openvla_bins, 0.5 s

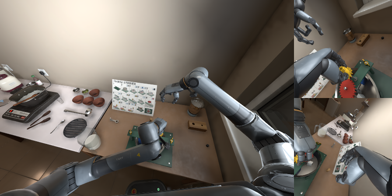R 132 16 607, -1 69 72, -94 -26 24, 44, tips 17 17 124, 26 77 125, 6 77 124, -13 40 67. L 79 201 586, 4 66 75, -53 65 -55, 15, tips 17 -29 124, 25 -61 125, 6 -60 124, -14 -43 56. Base. Head -4 46. Camera 799, 0 -70 -72

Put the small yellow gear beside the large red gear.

128 128 128 128 128 128 117 128 128 128 128 128 128 128 128 128 128 128 128 127 132 129 127 173 173 1 128 128 128 128 128 128 128 128 128 128 128 128 128 128 128 128 128
